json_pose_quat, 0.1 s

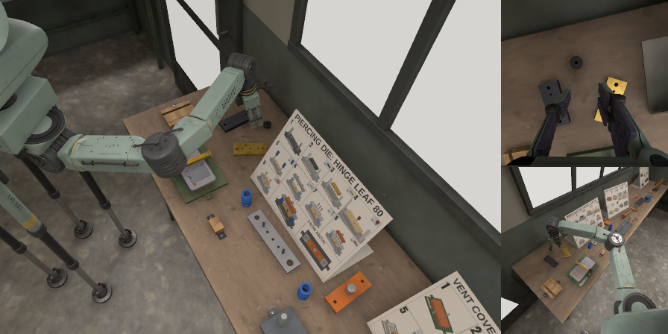R 729 370 920, 15 12 -98, 54 -84 -2, 46. Base. Camera 906 -502 1892, -12 56 -82, 97 24 3
{"arm": {"position": [0.729, 0.370, 0.920], "rotation": [0.035, -0.956, -0.279, -0.089], "gripper": 0.046}, "base": [0.000, 0.000, 0.000]}

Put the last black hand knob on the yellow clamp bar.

{"arm": {"position": [0.752, 0.397, 0.912], "rotation": [0.008, -0.921, -0.388, -0.036]}}
